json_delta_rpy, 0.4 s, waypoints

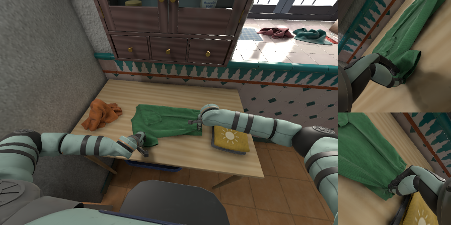R 475 -98 843, -20 0 -98, 98 0 -20, 0, tips 11 34 105, 18 40 105, 3 41 105. L 363 196 804, 2 0 -100, -100 -1 -2, 15, tips 12 -23 105, 18 -51 106, 4 -51 105. Base. Head 8 48. Camera 103 11 1428, 61 9 -79, 14 -99 -1

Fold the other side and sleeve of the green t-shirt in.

{"right": {"position": {"x": 0.7, "y": 0.0, "z": 0.2}, "thumb": {"thumb_x": 6.6, "thumb_y": 32.3, "thumb_z": -18.0}, "index": {"index_x": -2.9, "index_y": -18.9, "index_z": -10.3}, "middle": {"middle_x": 1.2, "middle_y": -10.7, "middle_z": -6.1}}, "left": {"position": {"x": 2.3, "y": 0.6, "z": -2.5}, "rotation": {"roll": 0.0, "pitch": -0.2, "yaw": 0.0}, "grip": 0.00, "thumb": {"thumb_x": 0.4, "thumb_y": -9.4, "thumb_z": 0.2}, "index": {"index_x": 0.1, "index_y": 11.4, "index_z": -0.6}, "middle": {"middle_x": 0.0, "middle_y": 9.1, "middle_z": 0.1}}, "base": {"forward": 0.5, "left": 0.6, "turn_left": 0.0}, "head": {"pan": -0.1, "tilt": -0.6}}
